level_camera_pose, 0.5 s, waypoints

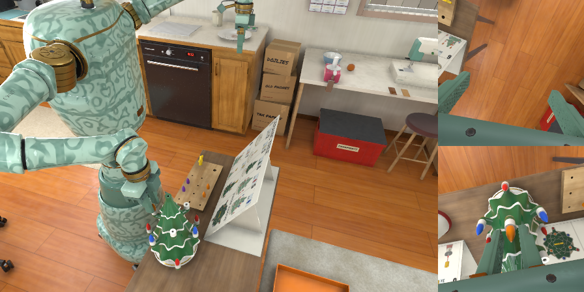R -176 624 472, 14 99 -3, 27 -1 96, 22. L 96 395 1090, 0 100 0, 15 0 99, 110. Base. Camera 824, 1 65 76, 100 -2 0
R456656368514599497527499596022 L524599523500600500515500599110 B500500500

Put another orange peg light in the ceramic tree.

R459654383509600499517499599027
